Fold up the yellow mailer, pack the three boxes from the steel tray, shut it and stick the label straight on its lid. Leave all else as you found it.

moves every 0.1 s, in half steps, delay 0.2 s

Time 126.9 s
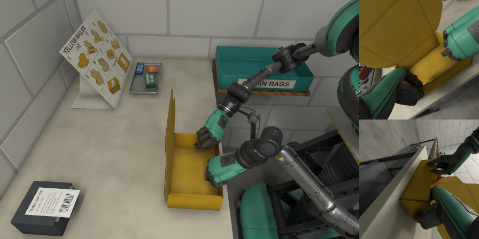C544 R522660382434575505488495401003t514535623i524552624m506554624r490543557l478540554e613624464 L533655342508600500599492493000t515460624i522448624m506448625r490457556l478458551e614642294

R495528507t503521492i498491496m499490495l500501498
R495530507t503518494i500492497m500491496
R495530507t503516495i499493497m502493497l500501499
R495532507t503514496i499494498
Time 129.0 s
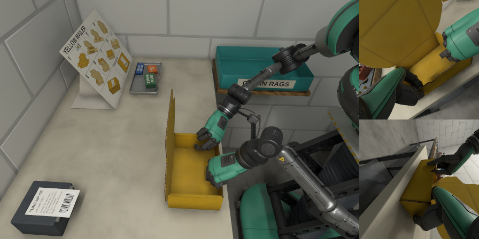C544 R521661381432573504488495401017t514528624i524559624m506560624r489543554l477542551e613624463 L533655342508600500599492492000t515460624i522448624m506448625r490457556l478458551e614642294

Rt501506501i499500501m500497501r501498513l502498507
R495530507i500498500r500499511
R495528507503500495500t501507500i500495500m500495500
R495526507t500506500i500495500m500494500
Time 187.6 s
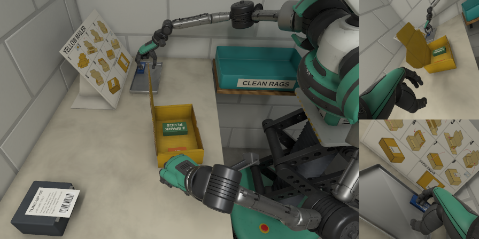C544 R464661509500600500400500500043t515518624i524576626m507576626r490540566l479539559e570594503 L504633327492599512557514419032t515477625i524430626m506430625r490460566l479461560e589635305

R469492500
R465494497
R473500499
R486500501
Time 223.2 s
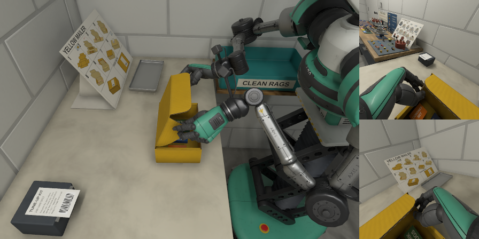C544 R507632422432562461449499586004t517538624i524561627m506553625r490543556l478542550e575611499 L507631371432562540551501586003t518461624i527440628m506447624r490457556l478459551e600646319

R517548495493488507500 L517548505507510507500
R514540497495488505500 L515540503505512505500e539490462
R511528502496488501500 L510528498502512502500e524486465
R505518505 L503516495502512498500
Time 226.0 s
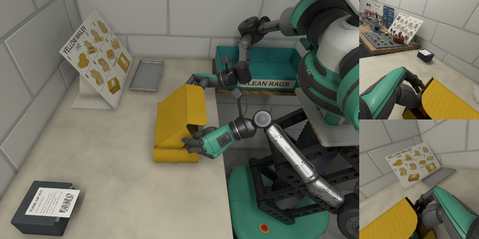C544 R511641424433557453442499581003t516535625i524555626m506550623r490543556l478542550e584613506 L511640368432557547557500582011t517469625i523440627m506445623r490457556l478459551e613643309

Lt499501500i500500499
Lr500500504l500500503
Rt497513496m500499500 Lm500499500r500500502l500500502
Lt500499500r500500502l500500502
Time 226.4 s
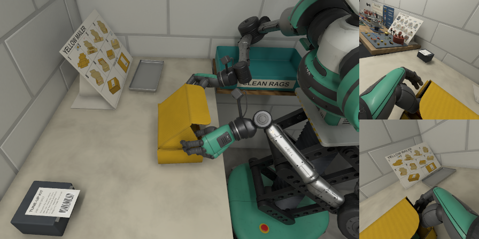C544 R511641424433557452442499581002t516535624i524554626m506550623r490543556l478542550e584612506 L511640368432557547557500582028t515475624i523432625m506434625r490460563l479461557e613643309

hold
Lr500500502
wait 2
L512506488505524505500t500504500i501496500m500495500
L523510473512544512500t500510500i501490500m500490500
L526510454515556513500t500514500i500486500m500486500
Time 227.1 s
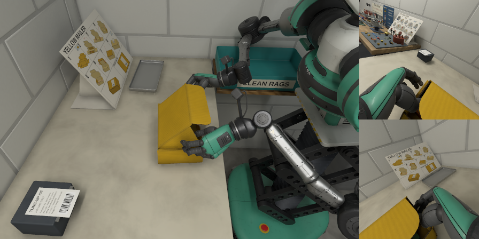C544 R511641424433557452442500581002t515535624i524554626m506550624r490543556l478542550e584612506 L511640368434556551561500579028t515475624i523432625m506432625r490459566l478460559e615641306

L517504442514556511500t498511500i500490500e537356366
L502500428507556507500t498506499e502328375
L492492428500554502500t499502500e473322401
L490468447487538496500t500499500e459342435
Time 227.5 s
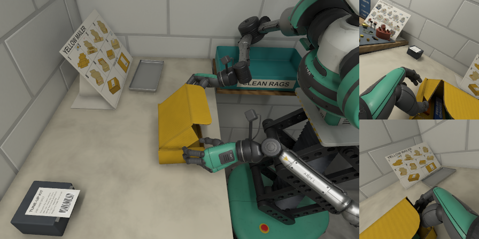C544 R511641424433557452442499581002t515536624i524554626m506550624r490543556l478542550e584613506 L515641358455546576586500551056t515490624i524419625m506418625r490459566l478460559e623615280

L495448474476522494500e461378465
L499436496468512494500e472418483
L499430504465512488500t500499500e478450492
L499426506464516485500e473464497
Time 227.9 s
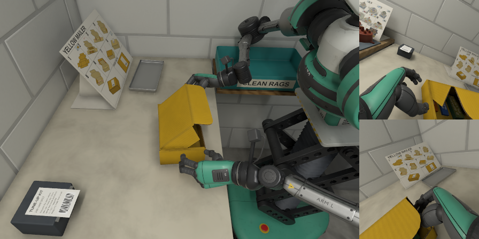C544 R511641424433557452442499581002t515536624i524554626m506551624r490543556l478542550e584612506 L515635352471555578594502534056t515489624i524419625m506418625r490459566l478460559e616589270

L500418512460516481500
L501412518451512481500
L502414530444508486500
L499436547447512498500
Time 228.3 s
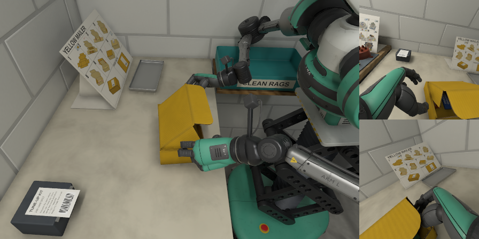C544 R511641424433557452442499581002t515536624i524554626m506551624r490543556l478542550e584612506 L515621353484576563597500525055t515488624i524419625m506418625r490459566l478460559e607580270

L494462562454520505500e404410539
L490482573462532501500e408420549
L487492578466540494500
L483496581467542488500
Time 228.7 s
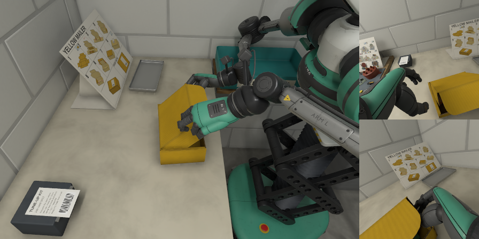C544 R511641424433557452442499581002t515536624i524554626m506551624r490543556l478542550e584612506 L515610363492595531599505510055t515488624i524419625m506418625r490459566l478460559e588562277

L484500585469542486500
L485506593469542486500
L488520596473538489500e417472596
L491540598484524493500e422496593
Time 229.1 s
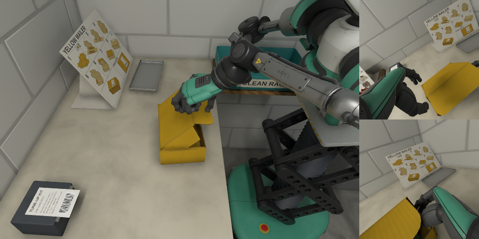C544 R511641424433557452442499581002t515536624i524554626m506551624r490543556l478542550e584613506 L513610377505599512599497485055t515488624i524419625m506418625r490459566l478460559e571548294

L494560583e438510577
L496566554e459514551
L498556523e476518525
L501534506500500502500
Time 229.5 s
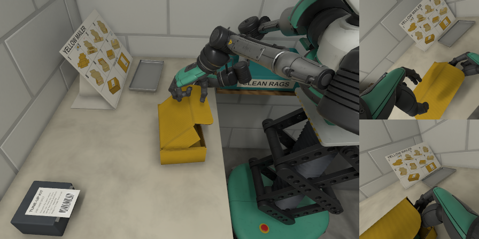C544 R511641424433557452442500581002t515536624i523554626m506551624r490543556l478542550e584612506 L512620395511599500595490471055t515488624i524419625m506418625r490459566l478460559e558548309

L500512500
Rt499512496
hold
Rt499510497i498490496
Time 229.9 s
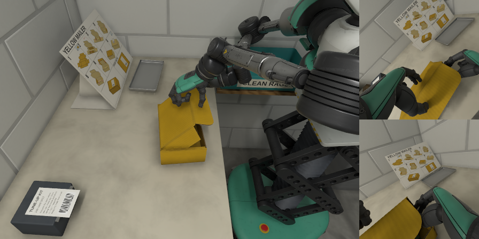C544 R511641424433557452442499581002t515536624i523554626m506551624r490543556l478542550e584612506 L512625396510599500595490471055t515489624i524419625m506418625r490459566l478460559e557549311

Rt500504499i499496499m500499500
Rt500499500i500501500m500501500
Rt500499500i500501500
Rt500498500i500502500m500502500
Rt500498500i500502500m500503500
Rt500496500i500505500m500506501
Rt500491500i500512499m500513501r500499502l500499501
Rt500494500i500510499m500512501r500498506l501498505
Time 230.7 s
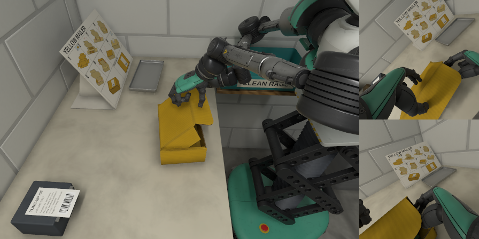C544 R511642424434558452441500581011t515531625i524559626m506556624r490543556l478542551e584612506 L512625396510599500595490471055t515489624i524419625m506418625r490459566l478460559e557549311

Ri500506500r500498505l501497505
Ri500501500r500500505l501498506
Rr500499505l500500503
Ri500499500r500499505l500500503
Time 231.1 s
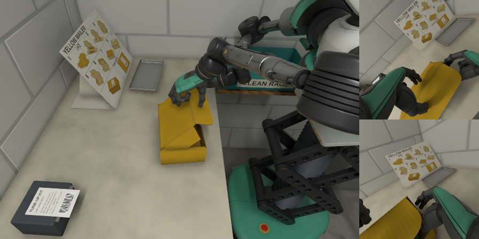C544 R511642424434558452441500581025t515526625i524568626m506566625r490541561l479539556e584612506 L512625396510599500595490471055t515489624i524419625m506418625r490459566l478460559e557549311

Rr500499503 Lt500499500
Rm500501500
Rl501500501
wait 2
R507500507497478505500
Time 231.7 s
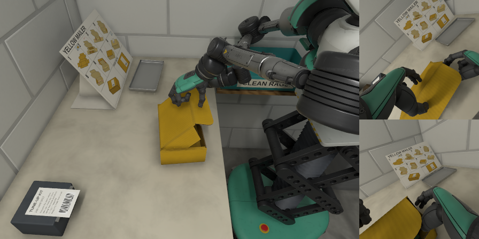C544 R511642424434558452441500581026t515526625i524567625m506567625r490540566l479539559e584612506 L512625396510599500595490471055t515488624i524419625m506418625r490459566l478460559e557549311

R513502514491456508500
R516502528490444510500 Lt500499500
R511500537487442509500
R504500550487440509500
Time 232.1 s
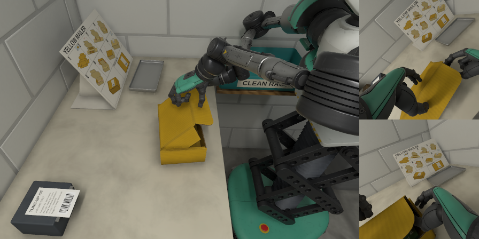C544 R513642425444553436424500565026t515526625i524567625m506567625r490540566l479539559e594605515 L512625396510599500595490471055t515488624i524419625m506418625r490459566l478460559e557549311

R496500562489442506500t500502500
R489502559496448503500t500501500
R485500550504456501500
R481496540509464502500
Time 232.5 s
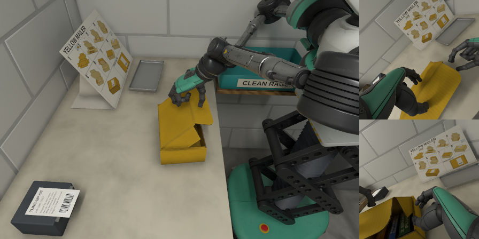C544 R513642436474547415404499528025t515527625i524567625m506567625r490540566l479539559e607593523 L512625396510599500595490471055t515488624i524419625m506418625r490459566l478460559e557549311

R483494530513470504500
R485494517515476503500
R486496511517480505500
R487498509517482505500
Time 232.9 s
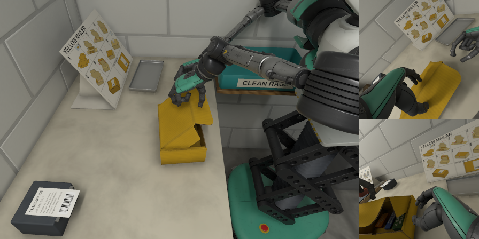C544 R511641441489552416401496511025t515527625i524567625m506567625r490540566l479539559e604586524 L512625396510599500595490471055t515488624i524419625m506418625r490459566l478460559e557549311

R485498509522480506500
R482496510530472508500
R478494510539464511500e447440478
R475494509545462512500e450440475
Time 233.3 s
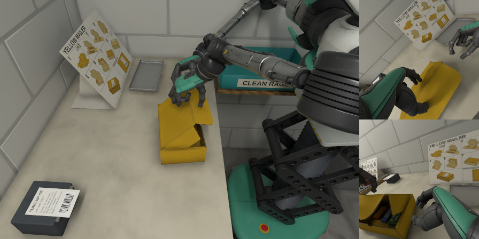C544 R508642443498564423401491495025t515527625i524567625m506567625r490540566l479539559e597577522 L512625396510599500595490471055t515488624i524419625m506418625r490459566l478460559e557549311

R475494507545462512500
R477494507545462512500
R479496506543462512500
R478496504543462514500
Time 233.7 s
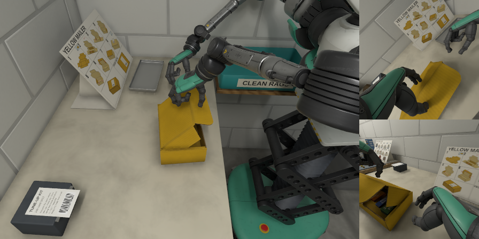C544 R504642446510584447407489465025t515527625i524567625m506567625r490540566l479539559e587566517 L512625396510599500595490471055t515488624i524419625m506418625r490459566l478460559e557549311

R478498504543462514500
R476498503542460514500
R476500501538458517500e468486470 Lt499500500
R473504499534456520500e472512481
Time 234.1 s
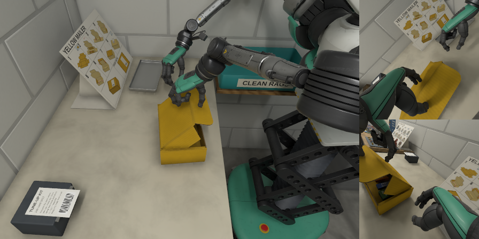C544 R499642449511598481423496437025t515527625i524567625m506567625r490540566l479539559e579558509 L512625396510599500595490471054t515488624i524419625m506418625r490459566l478460559e557549311

R469508498525456524500e476536494
R460510496507456527500
R456516494491456528500 Lt500501500
R452518493477458529500
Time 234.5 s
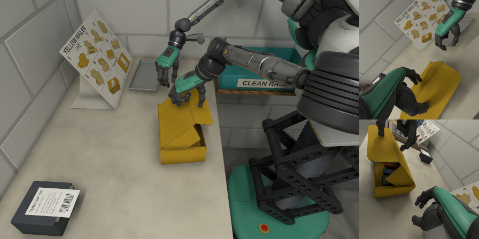C544 R493643449499600496443496418025t515527625i524567625m506567625r490540566l479539559e574564507 L512625396510599500595490471054t515488624i524419625m506418625r490459566l478460559e557549311

R451520491469460528500
R451522489467460527500
R452522485467460527500
R457522480468462525500
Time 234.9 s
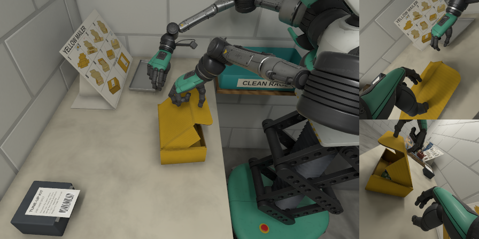C544 R483647446485596475471472408025t515527625i524567625m506567625r490540566l479539559e569582504 L512625396510599500595490471055t515488624i524419625m506418625r490459566l478460559e557549311

R462522473472466522500
R477524445478472514500 Lt501500501
R491528414485478505500
R505526391489484498500
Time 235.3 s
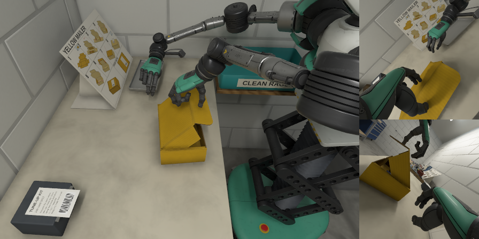C544 R475652436482585451501450413025t515527625i524567625m506567625r490540566l479539559e560596488 L512625396510599500595490471056t515489625i524419625m506418625r490459566l478460559e557549311

R512522386493488497500
R517512399498494498500 Lt500499500
R514504418
R511500451 Lt500499499
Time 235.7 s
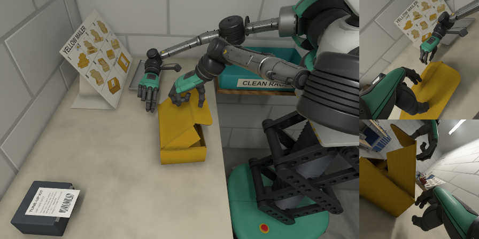C544 R478655415487583446506446416025t515527625i524567625m506567625r490540566l479539559e556601475 L512625396510599500595490471055t515488625i524419625m506418625r490459566l478460559e557549311

hold
hold
hold
hold
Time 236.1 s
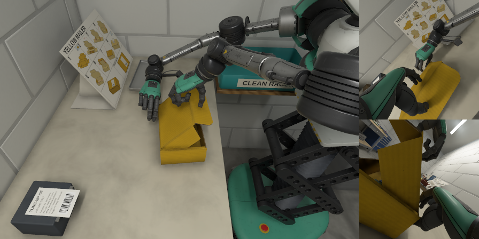C544 R479655411487583446506447416025t515527625i524567625m506567625r490540566l479539559e556601476 L512625396510599500595490471055t515488624i524419625m506418625r490459566l478460559e557549311

R504498501 L505502507500498502500e494508503
R506498501 L509502515501496504500e491516504
R509500502 L512504520499494506500e484530503
R509500502 L512506518500494508500e484534503
R506498501 L504510511498496519500e486530503
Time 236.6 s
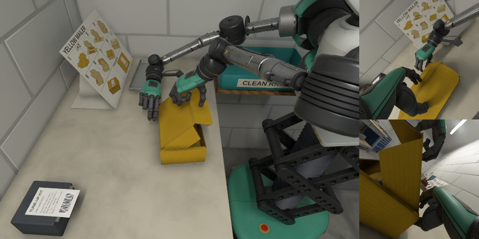C544 R479655411486583446506447416025t515527625i524567625m506567625r490540566l479539559e556601477 L513625398509600501596492473055t515488624i524419625m506418625r490459566l478460559e555553311

R504500499 L496518503497500527500e490528500
L490520500497500525500e488526500
L485522499500500518500e492530500
Rt502500500 L482520500500500510500e493524497
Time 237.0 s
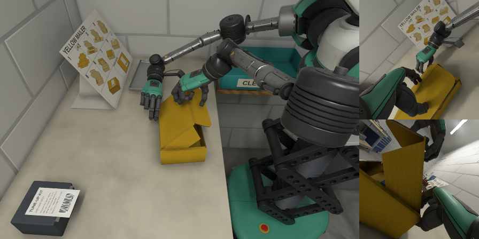C544 R480655411487583446506447416025t514527625i524567625m506567625r490540566l479539559e557601479 L512628400494600499597506475056t515489624i524418625m506418625r490459566l478460559e553558312

L481522498e494522501
L477524496499500496500t500497500e494520501
L476522494500500492500t500496500
L483518495500500492500
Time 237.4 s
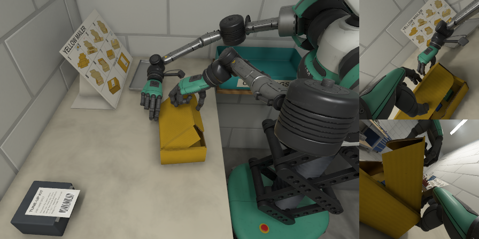C544 R480655411487583446506447416025t514526625i524567625m506567625r490540566l479539559e557601479 L509631400490599499596510475057t515491624i524418625m506418625r490459566l478460559e552563312

Lt500494500
Rt502501499 L496504499
Lt500493501
Lt499492501
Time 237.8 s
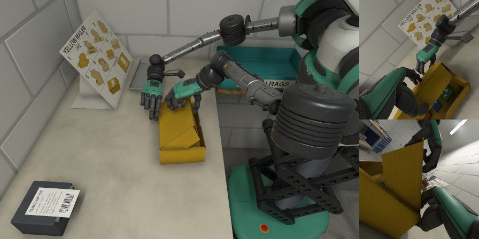C544 R481655411487583446506447416025t515526624i524567625m506567625r490540566l479539559e557601479 L507633399495600499597505475058t515491624i524418625m506418625r490459566l478460559e551564312

L502508498505502505500
Rt501499500 L507516495512502512500t500494500i500502500m500502500e509506482
Rt500504499i500497499m500498499r500500499 L515524493518504519500t501491499i499505500m500504500r500500498l501500498e513506473
Rt501509499i499495499m500496499r500500497l500500498 L519526494521504522500t501486498i499509499m500507499r500500497e513510473
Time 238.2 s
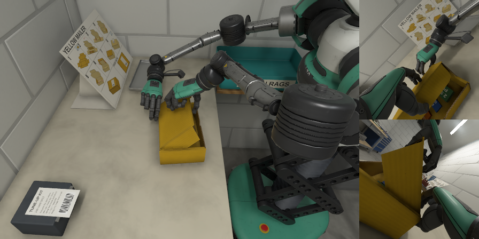C544 R480655411487583446506447416024t515527624i524567625m506567625r490540566l479539559e557601479 L507634399493600502596507474056t515489625i524418625m506418625r490459566l478460559e552564310

Rt501512497i499494498m500494498 L522528496518506521500t500488498m500505499l501500497e510512478
Rr500500497l501500497 L522528498514506520500t499496500i500504500m500502500r500500497e506512487
Rt499492502i501505501m500503501r500500502l500500502 L524528499510504518500m500501500r500500497l500500498e499506496
Rt499487504i501506502r500500502l500500502 L524528499507502517500t499500500i500502500l500500498e494504511
